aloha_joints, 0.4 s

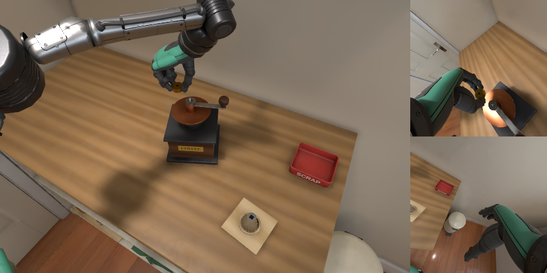R joints 104 57 -57 124 -102 103 -119, 441 -171 1130, 0 0 -100, 100 0 0, 96, tips 15 -12 123, 21 106 124, 4 106 125, -13 107 122, -28 104 102. L joints 132 41 -125 72 89 -112 130, 552 391 1046, 0 0 -100, 36 -93 0, 19, tips 15 -30 124, 23 -63 125, 5 -64 125, -10 -43 56, -22 -42 51. Torso joints 215. Base. Camera 270 3 1429, 43 46 -78, 70 -71 -3
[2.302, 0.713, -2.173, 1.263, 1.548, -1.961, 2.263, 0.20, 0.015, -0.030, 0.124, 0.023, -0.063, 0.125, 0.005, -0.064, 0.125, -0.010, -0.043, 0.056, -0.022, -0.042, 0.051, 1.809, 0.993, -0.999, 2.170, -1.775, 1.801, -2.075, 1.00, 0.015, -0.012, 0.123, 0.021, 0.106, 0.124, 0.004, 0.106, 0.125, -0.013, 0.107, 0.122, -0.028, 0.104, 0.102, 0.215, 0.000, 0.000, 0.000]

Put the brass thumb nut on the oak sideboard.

[2.395, 1.129, -2.220, 1.715, 1.217, -1.693, 1.855, 0.04, 0.018, -0.056, 0.114, 0.021, -0.048, 0.119, 0.005, -0.052, 0.120, -0.010, -0.044, 0.055, -0.021, -0.042, 0.051, 1.806, 0.995, -1.000, 2.172, -1.778, 1.799, -2.075, 1.00, 0.015, -0.012, 0.123, 0.021, 0.106, 0.124, 0.004, 0.106, 0.125, -0.013, 0.107, 0.122, -0.028, 0.104, 0.102, 0.216, 0.000, 0.000, 0.000]
